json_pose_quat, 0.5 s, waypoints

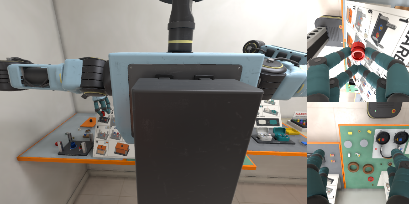R 332 -360 380, 0 0 -100, 0 100 0, 112, tips 19 -66 131, 19 66 131, -19 66 131, -19 -66 131. L 372 347 265, 0 -21 -98, 100 7 -2, 19, tips 18 18 131, 19 -18 130, -19 -5 130, -19 5 130. Base. Camera -335 54 590, 94 3 -35, 4 -100 0
{"right": {"position": [0.332, -0.360, 0.380], "rotation": [0.001, 0.000, -1.000, 0.000], "gripper": 0.112, "thumb": [0.019, -0.066, 0.131], "index": [0.019, 0.066, 0.131], "middle": [-0.019, 0.066, 0.131], "ring": [-0.019, -0.066, 0.131]}, "left": {"position": [0.372, 0.347, 0.265], "rotation": [0.072, 0.678, 0.727, -0.080], "gripper": 0.019, "thumb": [0.018, 0.018, 0.131], "index": [0.019, -0.018, 0.130], "middle": [-0.019, -0.005, 0.130], "ring": [-0.019, 0.005, 0.130]}, "base": [0.000, 0.000, 0.000]}

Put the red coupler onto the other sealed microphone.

{"right": {"position": [0.332, -0.359, 0.380], "rotation": [0.002, 0.000, -1.000, 0.000]}, "left": {"position": [0.393, 0.497, 0.264], "rotation": [0.088, 0.444, 0.890, -0.057], "gripper": 0.004, "thumb": [0.018, 0.004, 0.126], "index": [0.019, 0.005, 0.120], "middle": [-0.019, 0.017, 0.117], "ring": [-0.019, -0.017, 0.117]}}
